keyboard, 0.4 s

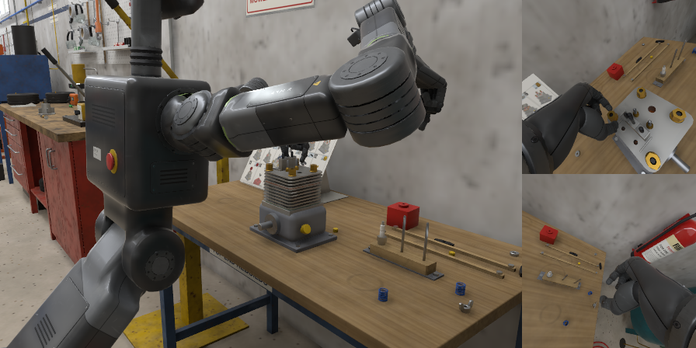R 302 120 870, 0 100 0, 93 0 38, 14, tips 14 27 124, 15 68 125, 7 43 74, -10 40 66, -22 39 59. L 96 265 1232, 7 97 -24, -97 0 -26, 13, tips 15 -28 124, 16 -66 125, 6 -44 69, -10 -40 61, -22 -40 55. Base. Camera 1233, 0 24 97, 100 1 0

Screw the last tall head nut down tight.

R> d1 s1 L> f1 q31 l1 x7 thumb -1 -3 0 index 1 5 0 middle 0 1 4 ring 0 0 2 little 1 1 5
